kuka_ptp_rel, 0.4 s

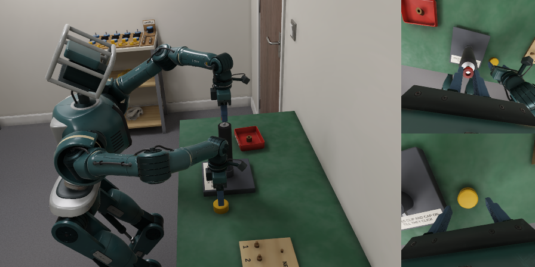R joints 109 34 -120 96 -76 70 -125, 485 -167 69, 0 0 -100, 1 -100 0, 78. L joints 122 2 -109 55 -54 96 -131, 522 8 292, 0 0 -100, 1 -100 0, 23. Torso joints 321. Base. Camera 463 -1280 1015, -2 85 -52, 100 -2 -8

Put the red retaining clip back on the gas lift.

L: PTP_REL {A1 -0.93, A2 0.73, A3 -0.28, A4 2.30, A5 -0.65, A6 -1.84, A7 1.03}
L: GRIP(0.4)
